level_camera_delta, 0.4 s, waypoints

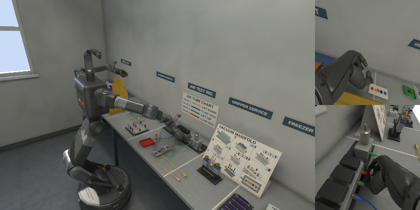R 240 885 1257, 30 87 38, 59 14 -79, 0, tips 13 37 106, 18 58 109, 7 45 63, -10 43 55, -22 42 50. L -335 552 1963, 71 64 -30, -40 1 -92, 7, tips 18 -31 107, 18 -63 108, 6 -43 74, -10 -41 66, -21 -39 60. Base. Camera 924, 1 41 91, 100 -3 0

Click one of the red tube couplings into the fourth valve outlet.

R501488504500499500507t501493500i499506499m500500502r500499502l500499501 L500501501500500500501t500500500i500500500m500500500r500500500l500500500 B500500500
